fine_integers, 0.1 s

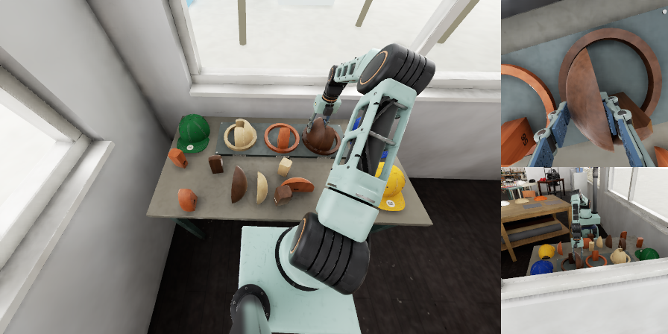R 634 -179 98, 0 0 -100, 0 -100 0, 50. Base. Camera -11 137 731, 53 2 -85, 4 -100 0
63366,-17905,9841,31370,-32,12,5007,0,0,0

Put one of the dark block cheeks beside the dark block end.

63366,-17904,9341,31360,-26,30,3633,1,1,1
